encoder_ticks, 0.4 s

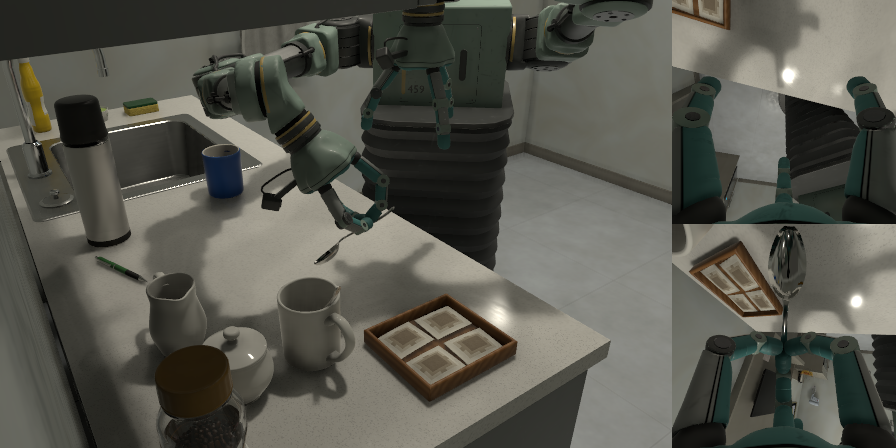R joints 85 27 -71 69 -101 95 18, 609 -60 129, 0 60 -80, -100 7 6, 1, tips 0 -10 132, 8 5 133, -5 2 131. L joints 113 11 -87 90 -108 120 -50, 453 -10 228, 0 0 -100, 0 -100 0, 142, tips 0 82 147, 71 -41 147, -71 -41 147. Torso joints 364. Camera 1312 51 505, -86 -20 -47, -21 98 -3
3017,2351,1240,2835,898,3127,2255,1,0,-10,132,8,5,133,-5,2,131,3333,2173,1057,3071,816,3410,1480,142,0,82,147,71,-41,147,-71,-41,147,364

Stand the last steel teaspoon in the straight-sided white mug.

2939,2371,1410,2819,924,2914,2512,0,0,-7,130,4,2,129,-3,1,129,3333,2173,1057,3070,816,3410,1480,142,0,82,147,71,-41,147,-71,-41,147,364
